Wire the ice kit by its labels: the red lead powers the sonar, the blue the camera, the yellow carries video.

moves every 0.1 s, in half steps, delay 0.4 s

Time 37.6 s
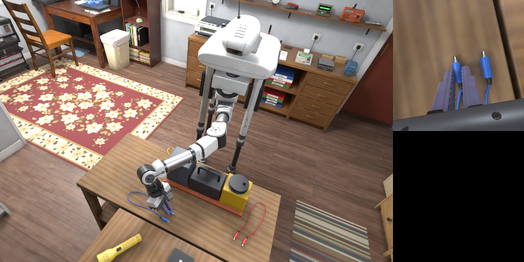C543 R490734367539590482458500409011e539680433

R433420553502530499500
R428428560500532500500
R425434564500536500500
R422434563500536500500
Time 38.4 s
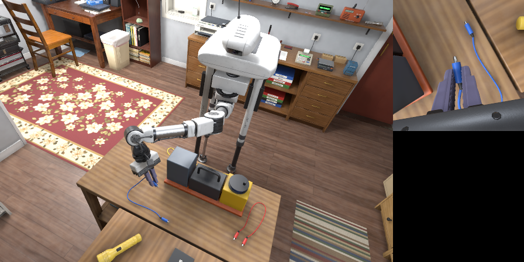C543 R471700383531591471432500427011e534663439

R422434563500536500500
R423434565500536500500
R428434569500538500500
R436438576500542500500
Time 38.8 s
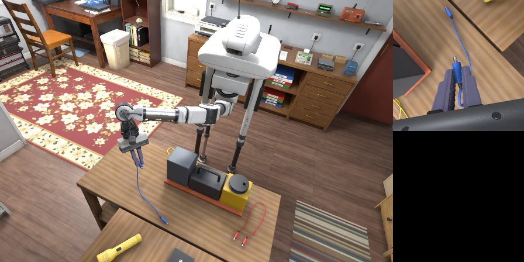C543 R455686396523590464415500447011e526656445

R461456590500550500500
R493476600502554499500
R535502594502552499500e589494454
R566524583503544501500e605512441
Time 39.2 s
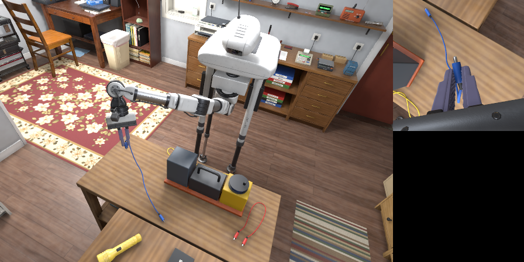C543 R441674409514590460405500468011e516651454

R585540568503536501500e615518443
R596546558504532498500
R601548547504528498500
R605550533504522498500
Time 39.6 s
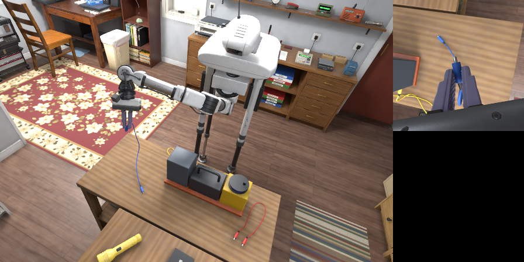C543 R441669430497590457400500509011e525646452

R609550520502518499500
R613548509502516499500
R613546496502512499500
R612544485502506499500e623540503
